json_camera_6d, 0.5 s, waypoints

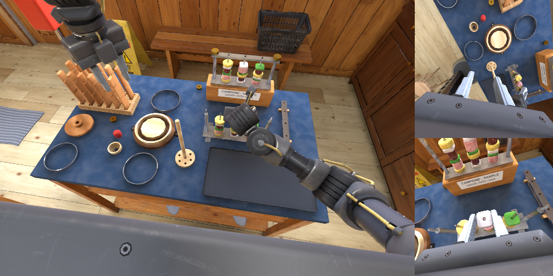R 122 -97 758, 11 -22 97, 99 13 -8, 33. L -227 -143 485, 0 53 85, 71 -59 37, 44. Base. Head 7 58. Camera 756, 0 -53 -85
{"right": {"position": [0.122, -0.097, 0.758], "rotation": [0.109, -0.968, -0.227, 0.988, 0.130, -0.080], "gripper": 0.033}, "left": {"position": [-0.227, -0.143, 0.485], "rotation": [-0.701, -0.605, 0.378, 0.713, -0.594, 0.372], "gripper": 0.044}, "base": [0.000, 0.000, 0.000], "head": [0.122, 1.012]}

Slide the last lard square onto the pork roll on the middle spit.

{"right": {"position": [0.122, -0.076, 0.793], "rotation": [0.107, -0.968, -0.228, 0.988, 0.129, -0.082], "gripper": 0.027}, "left": {"position": [-0.227, -0.144, 0.485], "rotation": [-0.701, -0.605, 0.378, 0.713, -0.594, 0.372], "gripper": 0.044}, "base": [0.000, 0.000, 0.000], "head": [0.121, 1.012]}
